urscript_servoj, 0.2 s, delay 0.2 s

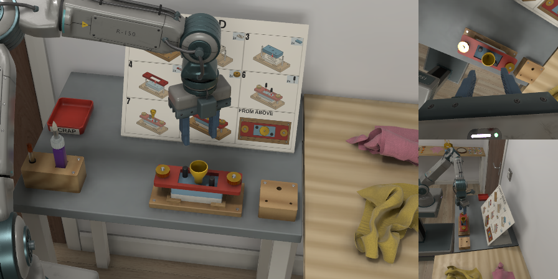R joints -23 49 -91 107 50 80 65, 421 -266 185, 0 -1 -100, 56 -83 1, 47. Torso joints 444. Base. Camera -459 -434 982, 73 12 -67, 19 -98 3
servoj([-0.3973, 0.8550, -1.5948, 1.8646, 0.8666, 1.3886, 1.1315])
rq_move(145)
set_torso([0.444])
set_base([0.000, 0.000, 0.0000])

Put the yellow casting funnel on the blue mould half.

halt
